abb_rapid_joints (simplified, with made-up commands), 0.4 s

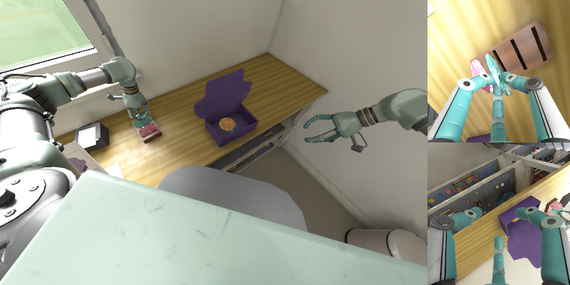R joints 74 59 -82 86 139 -83 -45, 504 -279 180, -2 58 -82, 4 82 57, 62, tips 0 -39 147, 34 20 146, -34 19 146. L joints 73 65 -87 85 113 -104 -74, 453 491 117, -13 10 -99, 61 79 0, 4, tips 0 13 147, 7 -6 145, -7 -6 145. Torso joints 424. Base. Head 15 59. Camera 92 18 664, 49 13 -86, 26 -97 0
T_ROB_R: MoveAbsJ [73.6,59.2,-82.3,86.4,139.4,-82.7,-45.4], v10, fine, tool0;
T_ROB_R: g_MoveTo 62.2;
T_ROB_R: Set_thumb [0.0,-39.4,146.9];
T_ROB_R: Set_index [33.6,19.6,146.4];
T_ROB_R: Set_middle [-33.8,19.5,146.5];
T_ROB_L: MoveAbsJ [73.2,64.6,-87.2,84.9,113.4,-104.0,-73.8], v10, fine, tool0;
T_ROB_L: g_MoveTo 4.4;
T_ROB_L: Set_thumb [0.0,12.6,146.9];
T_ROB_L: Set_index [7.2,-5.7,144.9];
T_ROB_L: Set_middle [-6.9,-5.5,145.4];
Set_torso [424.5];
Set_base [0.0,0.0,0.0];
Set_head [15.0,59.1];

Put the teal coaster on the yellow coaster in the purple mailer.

T_ROB_R: g_MoveTo 62.3;
T_ROB_R: Set_thumb [0.0,-39.5,146.9];
T_ROB_R: Set_index [33.8,19.6,146.4];
T_ROB_R: Set_middle [-33.9,19.5,146.4];
T_ROB_L: MoveAbsJ [82.8,66.7,-87.3,88.3,123.7,-117.0,-66.9], v200, fine, tool0;
T_ROB_L: g_MoveTo 0.0;
T_ROB_L: Set_thumb [0.0,-0.6,139.9];
T_ROB_L: Set_index [0.8,3.3,139.6];
T_ROB_L: Set_middle [0.3,4.1,139.4];
Set_base [0.0,0.1,0.0];
Set_head [14.9,59.1];
